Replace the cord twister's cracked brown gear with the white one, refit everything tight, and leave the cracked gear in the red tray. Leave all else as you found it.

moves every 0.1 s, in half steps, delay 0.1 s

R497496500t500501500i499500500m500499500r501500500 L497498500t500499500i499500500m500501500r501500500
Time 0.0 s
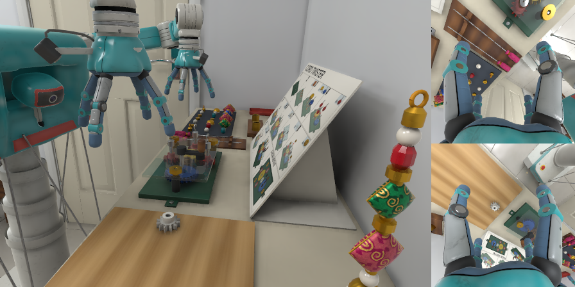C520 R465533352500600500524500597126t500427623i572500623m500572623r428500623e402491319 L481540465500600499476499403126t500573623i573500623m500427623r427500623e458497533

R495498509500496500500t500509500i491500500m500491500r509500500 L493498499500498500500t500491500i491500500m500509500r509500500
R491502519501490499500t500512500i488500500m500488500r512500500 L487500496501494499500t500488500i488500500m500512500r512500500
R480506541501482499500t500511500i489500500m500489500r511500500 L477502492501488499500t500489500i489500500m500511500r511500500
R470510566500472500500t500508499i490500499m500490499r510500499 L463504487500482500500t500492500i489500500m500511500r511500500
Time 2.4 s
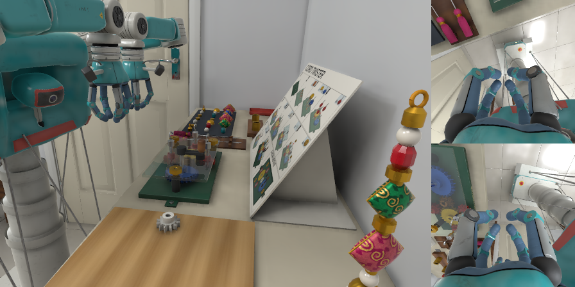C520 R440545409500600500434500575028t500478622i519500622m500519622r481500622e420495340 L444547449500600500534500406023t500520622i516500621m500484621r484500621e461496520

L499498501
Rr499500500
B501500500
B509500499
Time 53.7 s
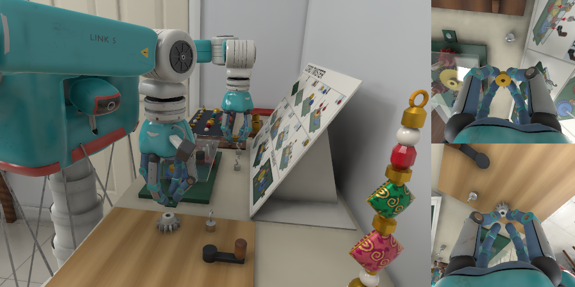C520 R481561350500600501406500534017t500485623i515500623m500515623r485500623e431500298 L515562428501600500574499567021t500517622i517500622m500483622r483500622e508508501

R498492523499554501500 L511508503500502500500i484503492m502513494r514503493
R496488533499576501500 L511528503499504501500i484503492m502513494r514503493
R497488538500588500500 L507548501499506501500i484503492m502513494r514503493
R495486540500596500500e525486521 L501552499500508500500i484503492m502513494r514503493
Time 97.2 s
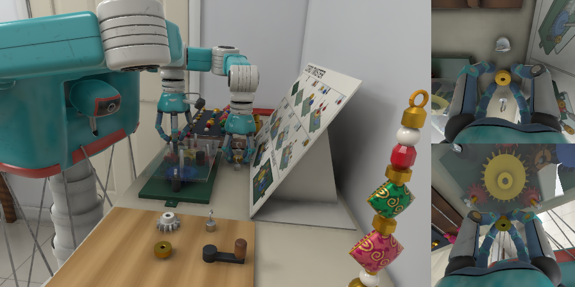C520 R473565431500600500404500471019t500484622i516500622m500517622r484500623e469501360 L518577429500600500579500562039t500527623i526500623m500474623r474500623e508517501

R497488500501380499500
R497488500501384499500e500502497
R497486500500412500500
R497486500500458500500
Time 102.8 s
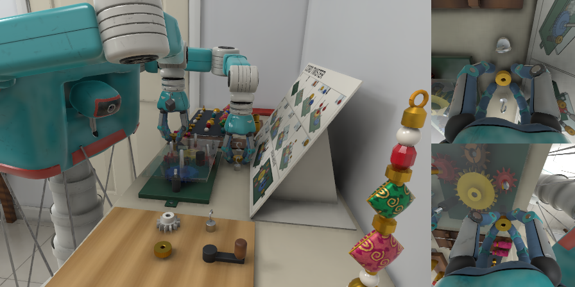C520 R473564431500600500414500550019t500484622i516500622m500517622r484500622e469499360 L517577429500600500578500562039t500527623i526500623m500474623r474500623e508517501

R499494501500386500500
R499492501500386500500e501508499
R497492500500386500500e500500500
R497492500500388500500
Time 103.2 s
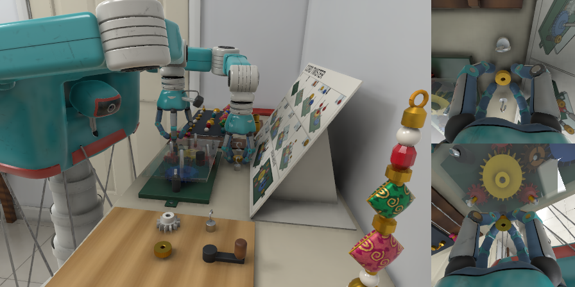C520 R473563431500600500402500478019t500484622i516500622m500517622r484500622e469501360 L518577429500600500578500562039t500527623i526500623m500474623r474500623e508517501

R499492501500388500500
R500492500501392499500
R499492499501410499500
R497492500500436500500
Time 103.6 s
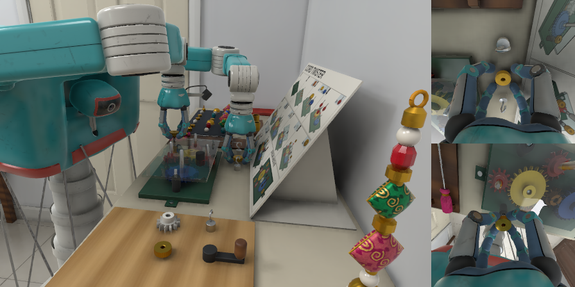C520 R473562431500600500449500414019t500484622i516500622m500517622r484500622e470503359 L518577429500600500578500562039t500527623i526500623m500474623r474500623e508517501

R499494501500466500500
R499496501
hold
hold
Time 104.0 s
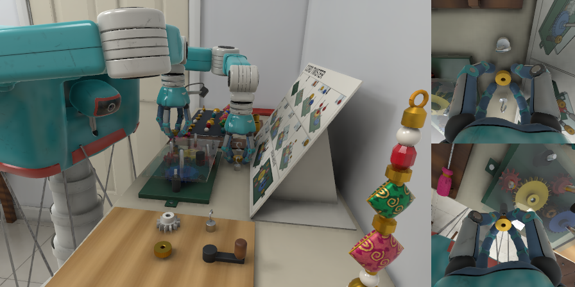C520 R473561431500600500469500405019t500484622i516500622m500517622r484500622e470504359 L518577429500600500578500562039t500527623i526500623m500474623r474500623e508517501

R499486499t500521487i471500480m500470480r529500480
R498472496499504499500t500519488i473500482m500473482r527500482
R497464480500516500500t500517489i475500484m500474484r525500484e494474483
R495466459500532500500t500517490i476500485m500476485r524500485e491474458
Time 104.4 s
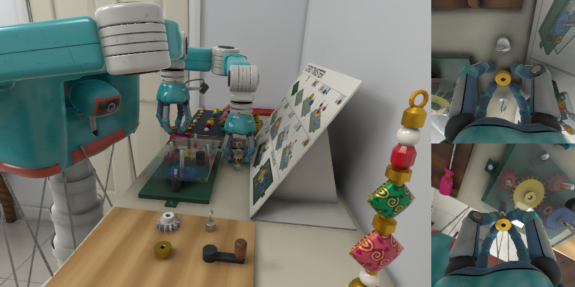C520 R473558430500600500466500406019t500484622i517500622m500517622r484500622e469502359 L518577429500600500578500562039t500527623i526500623m500474623r474500623e508517501

R493478432500548500500t500516491i477500486m500477486r523500486e484478432
R491492411500562500500t500515492i478500487m500477487r522500487e478490413
R491504394500574500500m500478487e468496397
R489510384500586500500i478500488m500478488r521500488 L499492499
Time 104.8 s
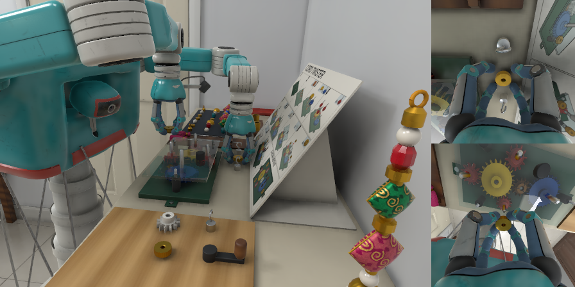C520 R472554414501600500432501427020t500484622i517500622m500517622r484500622e466498345 L518577429500600500578500562039t500527623i526500623m500474623r474500623e508517501

R489516379499594501500 L497484500
R490516380499598501500 L499468501500504500500t500497500i497500500m500502500r502500500
R489516379500604500500t500514492i479500488m500479488 L497446500500518500500i494500499m500505499r505500499
R489514379500606500500e413500403 L493434496500536500500t500498500i498500500m500502500r502500500
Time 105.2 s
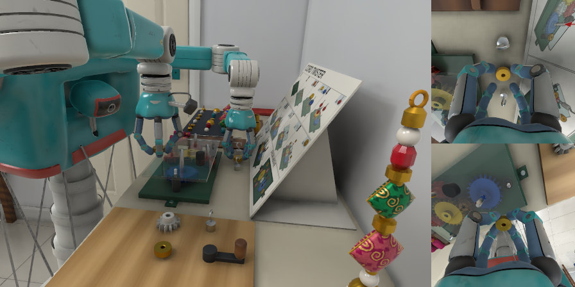C520 R470558387500600500401500489020t500484622i517500622m500517623r484500622e455498320 L518573429500600500580500560037t500525623i525500623m500475623r475500623e508516501

R489514379499602501500e406496413 L483436483500564500500t500497499i494500498m500506498r506500498
R490516380499598501500e404496427 L468446470500588500500t500491497i486500495m500513495r514500495
R490518383500592500500 L454454453500604500500t500498499i497500499m500503499r503500499
R490520391500584500500 L444460443500610500500t500503501i505500502m500495502r495500502
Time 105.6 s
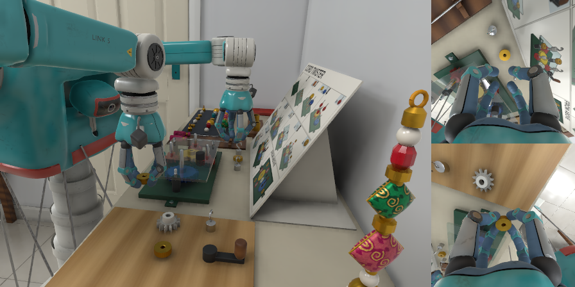C520 R468562361500600500421500561020t500484622i517500622m500517622r484500622e434498301 L513560424500600500599500510022t500519621i516500620m500483620r484500620e508509498

R492528410499570501500 L439466439500612500500
R494536428500558500500 L438474438500612500500t500503502
R496540452499540499500 L441484441500610500500m500498501
R497538475499524499500 L445496447500604500500
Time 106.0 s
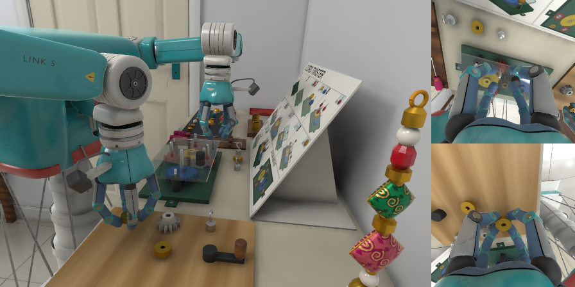C520 R467570342500600501460499592020t500484622i517500622m500517622r484500622e418500292 L500554410500600500574500433034t500524623i523500623m500477623r477500623e507506484

R500528492500512500500 L462516464500594500500
R499516499t500511495i484500492m500484492r516500492 L478534479500578500500
R499506501t500504499i494500498m500494498r506500498 L491544492499546501500
Rt500499500i501500500m500501500r499500500 L496544499499516501500
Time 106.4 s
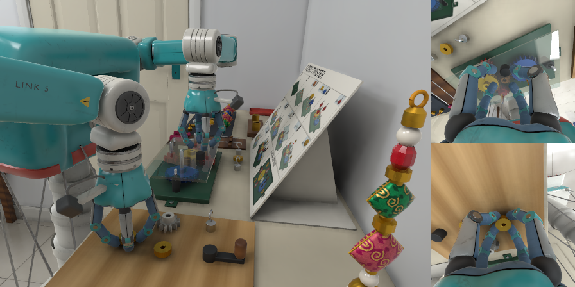C520 R467576340500600501468500595020t500484622i517500622m500517623r484500622e416503291 L493559403500600500519500402034t500524623i523500623m500476623r476500623e505508475

R499498501t500498500i502500500m500502500r498500500 L499534501
Rt500497499i503500499m500503499r497500499 L497520500
Rt500496500i504500500m500504500r496500500 L499508501
Rt500493500i507500500m500508500r493500500
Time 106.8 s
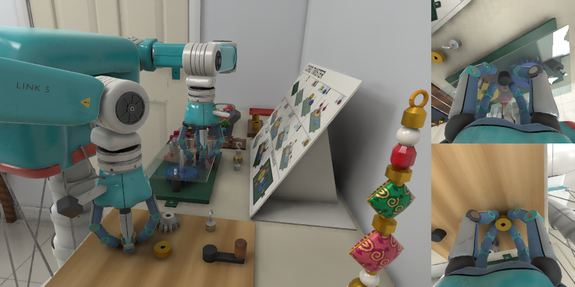C520 R466576340500600500467500594026t500481622i520500622m500520622r481500622e417503291 L493565403500600500516500401033t500523623i523500623m500477623r476500623e505513475

Rm500506501 L499506501
Rt500495501i506500501m500505501
Ri503500501r497500501 Lt500501500
Rm500503501 L497500500
Rm500503500 L497496500t500496500i496500500m500503500r503500500
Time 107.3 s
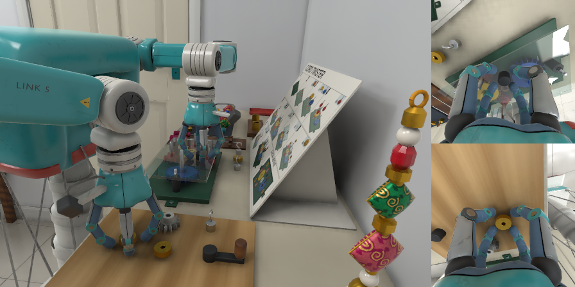C520 R466576340500600500467500594037t500474623i526500623m500525623r475500623e417503291 L493565403500600500516500401033t500523623i523500623m500477623r476500623e505513475

Ri502500500m500503500 Lt500488500i488500500m500511500r511500500
Rt500498500m500503500r498500500 Lm500512500
Rm500501500 Lt500493497i491500496m500509496r510500496
Rm500499500 L500496500t500483489i475500483m500525483r525500483
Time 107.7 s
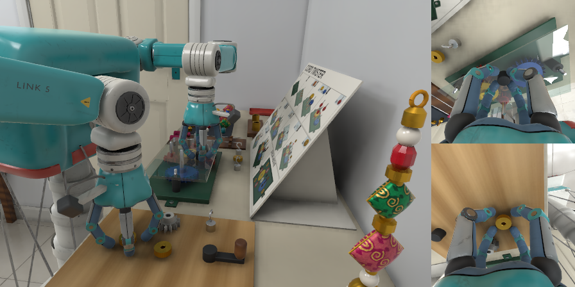C520 R467576340500600500467500594041t500474623i527500623m500528623r474500623e417503291 L492565403500600500516500401018t500515624i515500624m500484624r483500624e505512475

Ri500500501 L500490500t500473478i464500467m500537466r537500467
R499496501r501500500 L499480499t500471476i462500464m500539463r539500463
R499482501t500504499i494500498m500493498r507500498 L497466500m500539462r539500462
R500464503t500511496i485500494m500485494r515500494 L499450501
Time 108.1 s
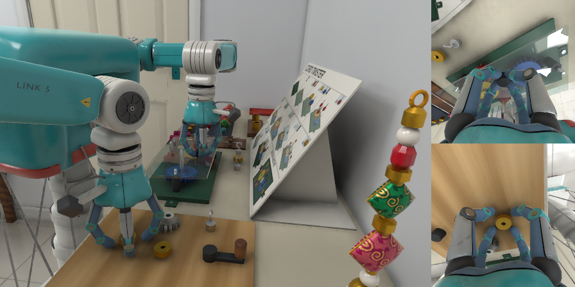C520 R467576340500600500467500594041t500473623i527500623m500527623r473500623e417503291 L492563403500600500516500401014t500513621i513500621m500485622r485500622e505512474

R502450510499498499500t500522490i471500484m500471484r530500484 L499434501
R505444524499496499500t500500501i501500502m500501502r499500502 L499430504
R510448551500494500500t500496503i504500504m500504504r495500504e539474520 L500440520
R517458577500490500500t500505499i492500498m500492498r507500498 L502456538
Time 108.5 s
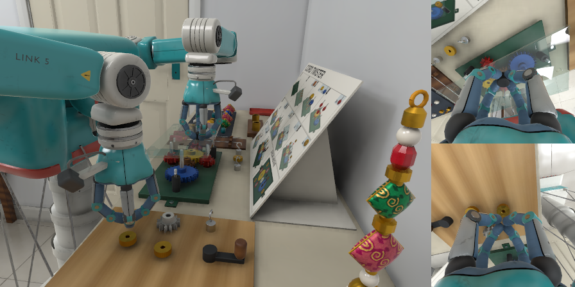C520 R467566343501600500466500594007t500488617i508500615m500509615r493500615e417499292 L492551403500600500516500401014t500512621i512500620m500485622r485500622e504505475

R525466601499486501500t500497502i506500503m500506503r493500503 L504474562
R528472615500486500500t500504498i494500497m500493497r506500497 L505486579
R530474622500484500500t500493504i511500505m500511505r489500505 L506498589
R530474622500482500500i508500503 L505504593
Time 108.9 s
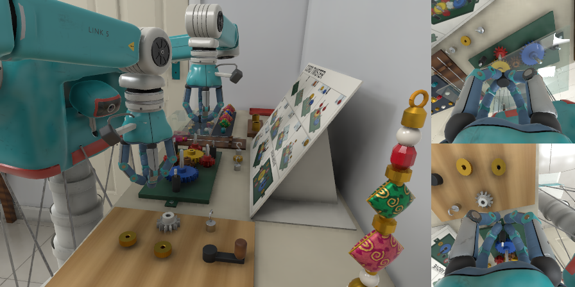C520 R472559363500600500457500591016t500484621i513500620m500513620r487500620e435496302 L494545415500600500517500401014t500512621i512500620m500485622r485500622e507502486

R528474621500482500500e587486591 L504508595t500474479i464500466m499540461r539500461
R528476618500484500500e576484597 L505508593
R525482613501484499500e563492593 L505508593
R521492600501486499500e550498587 L506508595
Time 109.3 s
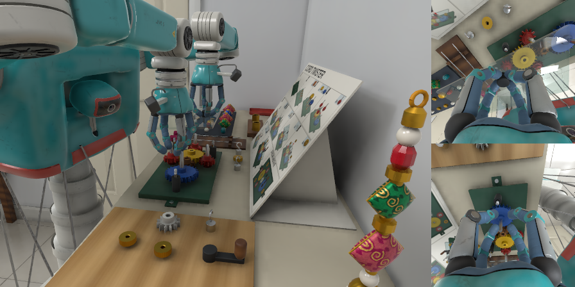C520 R479554389500600499446501584027t500480623i520500623m500520623r480500623e455494322 L495547435500600499517499401014t500512621i512500620m500485622r485500622e507504507

R517508575500490500500 L506506592
R513526553500492500500 L505506585
R506550528 L501504562
R502564510 L501500540
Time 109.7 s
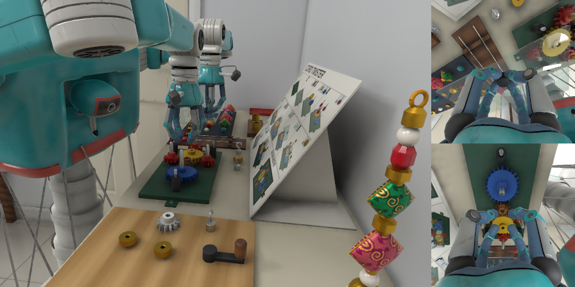C520 R483556407500600499439501579028t500479623i520500623m500520623r480500623e463495338 L497550456500600499517499401014t500512621i512500620m500485622r485500622e502506528

R499558501 L500498520
R497542500 L499496507503500500500
R499526499
R499514499 L499496499i464499467m499540460
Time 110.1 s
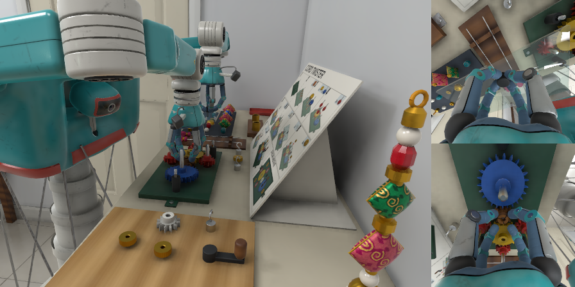C520 R484569408500600499439500579028t500479623i520500623m500520623r480500623e465503340 L497550461500600500516500401014t500512621i512500620m500485622r485500622e499505533

R497508500 Li464499467m499540460r539499460
Li464499467m499540460r539499460
Rr498500501 Li464499467m499540460r539499460
Ri502500501m500502501 L499496499i464499467m499540460r539499460
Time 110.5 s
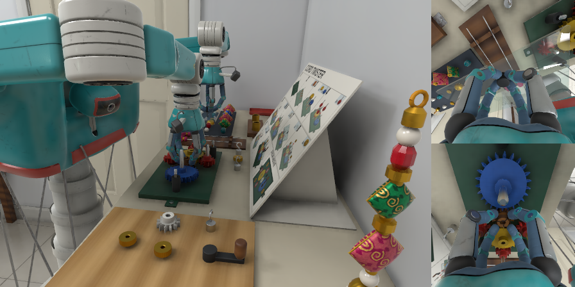C520 R484570408500600500439500579026t500480623i520500622m500519622r481500622e466504340 L497550461500600500516500401014t500513621i512500620m500485621r485500621e499505533

Li464499467m499540460r539499460
R497502497r497500501 Li464499467m499540460r539499460
R498498496t500503500i498500501m500498501r501500501 Li464499467m499540460r539499460
Rt500510496i488500495m500488495r513500495 Li464499467m499540460r539499460
R499500499t500520489i474500484m500473484r527500484 Lt499474480i464499468m498540460r539499460
R497500500t500524485i469500478m500469477r532500477 Li464499468m498540460r540499460
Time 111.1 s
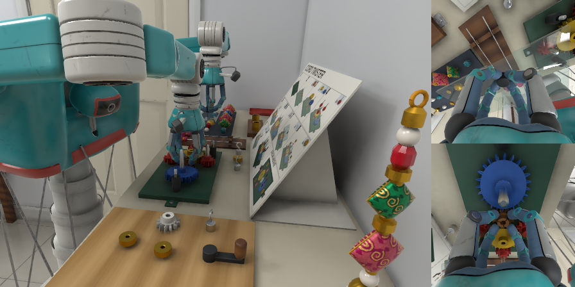C520 R484570408500600500439500579022t500482623i517500622m500517622r483500622e465504339 L497550461500600500516500401014t500513621i512500620m500485621r485500621e499506533

Rt500525483i472500479m500469477r530500478 Lt499474480i464499468m498540460r540499460
R496500502t500532475i465500469m500463468r536500467 Lt499474480i464499468m498540460r540499460
Rt500533474i464500468m500463467r536500466 Lt499474480i464499468m498540460r540499460
R496500502t500533473 Lt499474480i465499468m498540460r540499460
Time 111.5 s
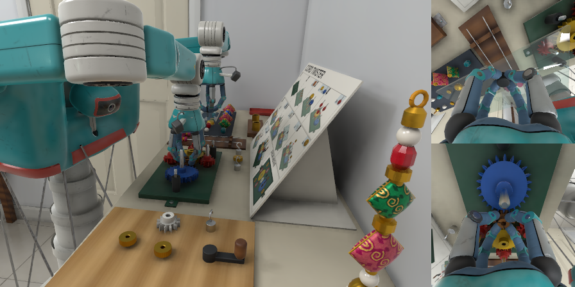C520 R484570408500600499439501579018t500483623i513500620m500514620r487500620e465504339 L497550461500600500516500401014t500513621i512500621m500485621r485500621e499505533

Rr536500466 Lt499474480i465499468m498540459r540499459
Lt499474480i465499468m498540459r540499459
Lt499474480i465499468m498540459r540499459
Lt499474480i465499468m498540459r540499459
Lt499474480i465499468m498540459r540499459
Lt499474480i465499469m498540459r540499459
R497492500 Lt499474480i465499469m498540459r540499459
R497482500 Lt499474480i465499469m498540459r540499459
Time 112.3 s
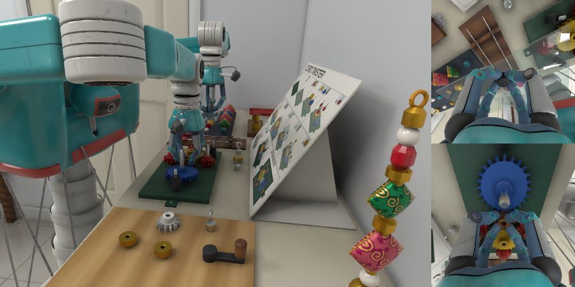C520 R484570408501600499439501579018t500483623i513500620m500514620r487500620e465504339 L497550461500600500516500401014t500513621i512500620m500485621r485500621e499505533

R500474500t500526478i464499467m500462466r537499464 Lt499475480i465499469m498540459r540499459
R499470501 Lt499475480i465498469m498540458r540499458
R497466500 Lt499475480i465498469m498540458r540499458
R499462499e494474497 Lt499475480i465498469m498540458r540499458
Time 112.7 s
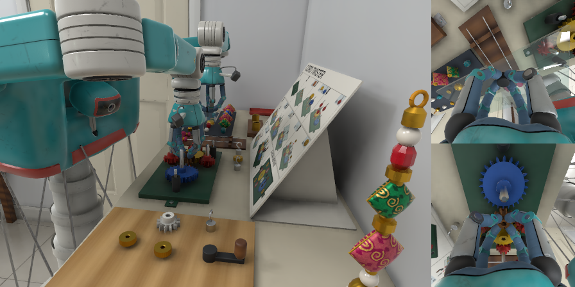C520 R484566408500600499439500579013t500488619i513500620m500514620r487500620e465502339 L497550461500600500516500401014t500513621i513500621m500485621r485500621e499505533

R503454500t500525480m500462464 Lt499475480i465498469m498540458r540499458
R511450497 Li465498469m498540458r540499458
R532468489 Lt499475481i465498470m498540459r540499458
R556492482 Lt499475481i465498470m498540459r540499458
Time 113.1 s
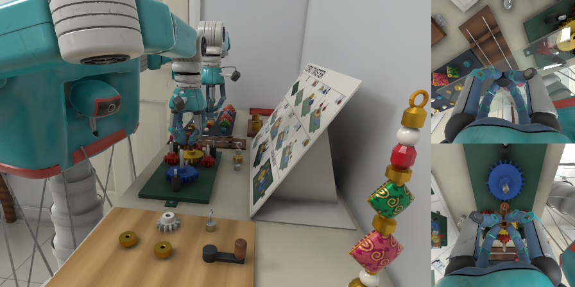C520 R485557407500600499439501579013t500488620i513500620m500514620r487500620e464496339 L497550461500600500516500401014t500513620i513500620m500485621r485500621e499506533

R579520473 Lt499475481i465498470m498540458r540499458
R594540468 Lt499475481i465498470m498540458r540499458
R588552471e512538517 Lt499475481i465498470m498540458r540499458
R573556476e510536518 Lt499475481i465498470m498540458r540499457
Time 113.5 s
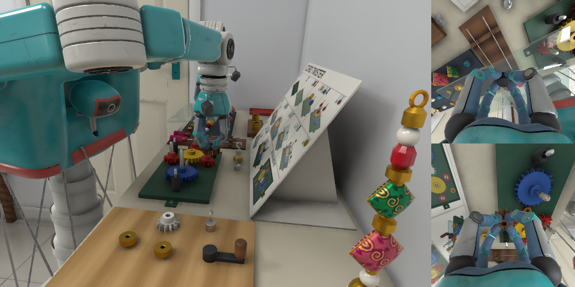C520 R501560402500600500439500579013t500488620i513500620m500514620r487500620e465501340 L497550461500600500516500401014t500513620i513500621m500485621r485500621e499506533

R545554485e507538513 Lt499475481i465498470m498540458r540499457
R524550492e506532511 Lt499475481i465498470m498540458r540499457
R510534498 Lt499475481i465498470m498540458r540499457
R501518499t500520487i470501477m500468475r531501475 Lt499475481i465498470m498540457r540499457
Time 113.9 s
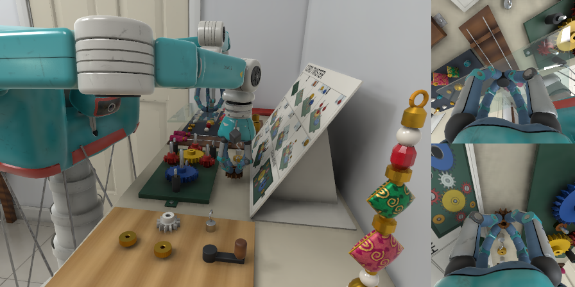C520 R513573398499600500439500579013t500488620i513500620m500514620r487500620e467509344 L497550461500600500517500401014t500513620i513500621m500485621r485500621e499505533

R499506499t500507496i488500494m500487493r513500493 Lt499475481i465498470m498540457r540499457
R497500500t500499500i501500500m500501500r499500500 Lt499475481i465498470m498540457r540499457
Rt500498500i502500500m500502500r498500500 Lt499475482i465498471m498540458r540499457
Rt500497500i502500500m500503500r497500500 Lt499475482i466498471m498540458r540499457
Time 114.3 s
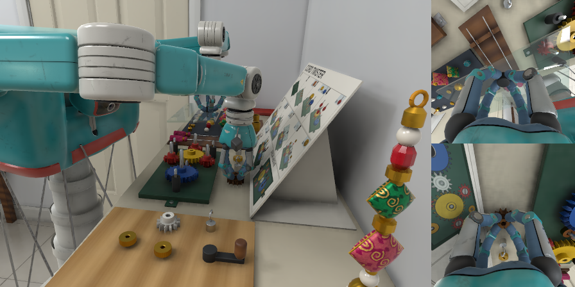C520 R513575398500600499439501579016t500486620i515500621m500516621r485500621e467510344 L497550461500600500516500401014t500513620i513500621m500485621r485500621e499505533

Rt500497500i503500500m500504500r497500500 Lt499475482i466498471m498540458r540499457
Rt500497500i503500500 Lt499475481i465498470m498540457r540499456
Rt500497500r497500501 Lt499475481i465498470m498540457r540499456
Ri503500500m500503501r497500501 Lt499475481i466498470m498540457r540499456
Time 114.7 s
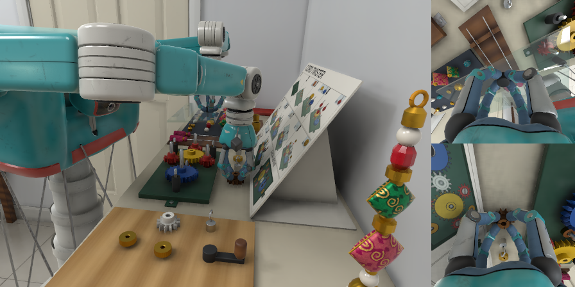C520 R514575398500600499439501579022t500484620i517500620m500518620r483500620e467510344 L497550461500600500516500401014t500513621i513500621m500485621r485500621e499505533

Rm500503501r497500501 Lt499475481i466498470m498540457r540499456
Ri501500500r497500501 Lt499475482i466498471m498540457r540499457
Rr497500501 Lt499475482i466498471m498540457r540499457
R497500500t500501500i499500500 Lt499475482i466498471m498540457r540499456
Rm500502501r497500501 Lt499475482i466498471m498540457r540499456
Lt499475482i466498471m498540457r540499456
Rt500497501i502500501m500505502r494500501 Lt499475482i466498471m498540457r540499456
R497496500t500494502i505500502m500507503r491500502 Lt499475482i466498471m498540457r540499456
R497492500t500493502i506500502m500509504r489500503 Lt499475482i466498471m498540457r540499456
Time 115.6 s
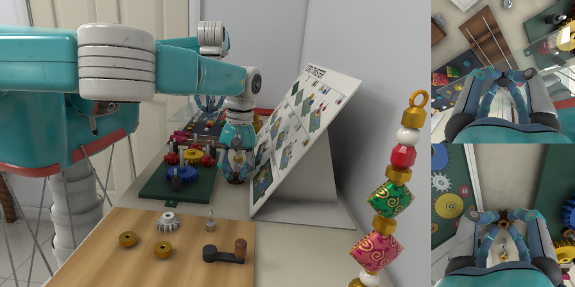C520 R514575398500600500439500579024t500482620i519500620m500520621r481500621e467510344 L497550461500600500516500401014t500513621i513500621m500485621r485500621e499505533

R497484500t500494502i506500502m500510504r490500503 Lt499475482i466498472m498540457r540499456
R497474500t500501501i500500501m500502502r500500501 Lt499475482i466498472m498540457r540499456
R494460497t500503501i497500501m500494500r504500500 Lt499475482i466498472m498540457r540499456
R488448489m500492499r506500500 Lt499475482i466498472m498540457r540499456
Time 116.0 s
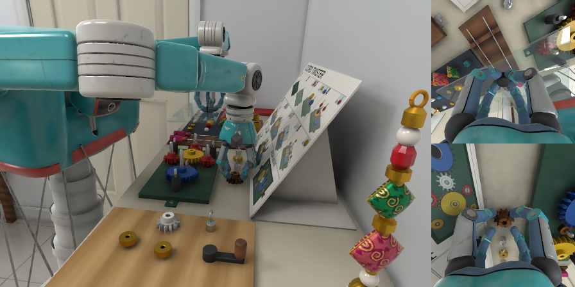C520 R513573398500600499439500579040t500476623i524500623m500529625r470500624e467509344 L497550461500600500516500401014t500513621i513500621m500485621r485500621e499505533

R477448472r506500500 Lt499475482i466498471m498540456r540499455
R466454454m500496499r501500500 Lt499475482i466498471m498540456r540499455
R455462437m500499499r504500500 Lt499475482i466498471m498540456r540499455
R445468425e453474416 Lt499475482i466498471m498540456r540499455
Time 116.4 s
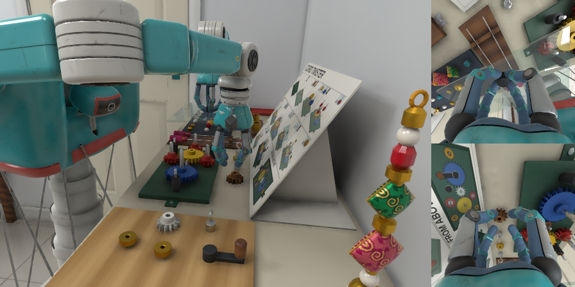C520 R509563392500600499439501579029t500479623i521500623m500521624r477500623e464503336 L497550461500600500516500401014t500513621i513500621m500485621r485500621e499505533

R437474415501498501500e444476414 Lt499476482i466498471m498540456r540499455
R433476411e433480411 Lt499476482i466498472m498540456r540499455
R431478410500500500500e426484415 Lt499476482i466498472m498540456r540499455
R433480411e422484425 Lt499476482i466498472m498540456r540499455
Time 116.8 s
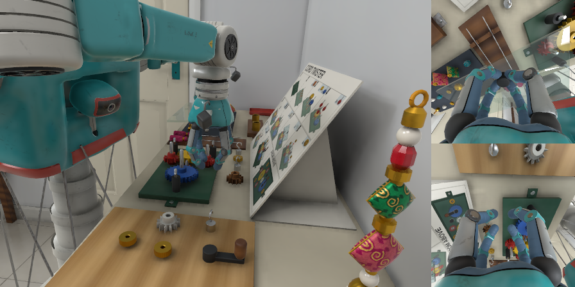C520 R496557374500600500438500579029t500479623i521500623m500521623r479500623e452498317 L497550461500600500516500401014t500513621i513500621m500485621r485500621e499506533

R440486418 Lt499476482i466498472m498540456r540499455
R449496429 Lt499476482i466498472m498540456r540499455
R462512450 Lt499476482i466498472m498540456r540499455
R477528469 Lt499476482i466498472m498540456r540499455
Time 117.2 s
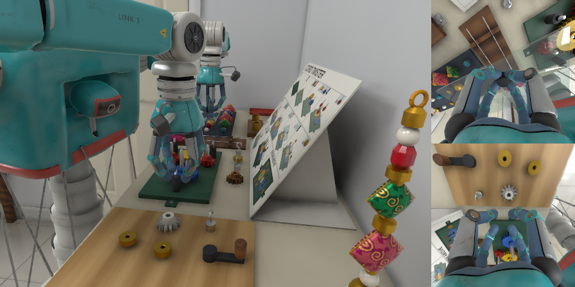C520 R484555356500600500438500579029t500479623i521500623m500521623r480500623e435496302 L497550461500600500516500401014t500513621i513500621m500485621r485500621e499506533

R488534486 Lt499476482i466498472m498540456r540499455
R496530496 Lt499476482i466498472m498540456r540499455
R497518500 Lt499476483i466498473m498540456r540499455
Lt499476483i466498473m498540456r540499455
